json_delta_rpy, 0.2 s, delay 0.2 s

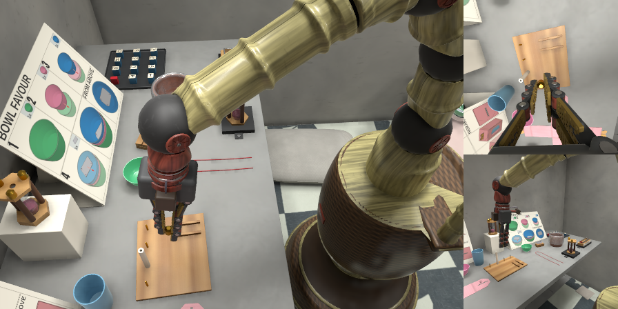R 618 209 158, 13 2 -99, -99 8 -13, 12. Camera 520 569 801, -5 -64 -77, -100 8 0

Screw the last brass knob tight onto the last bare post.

{"arm": {"position": {"x": -17.0, "y": -42.9, "z": 0.3}, "rotation": {"roll": -1.3, "pitch": -3.3, "yaw": 5.1}, "grip": 0.00}}
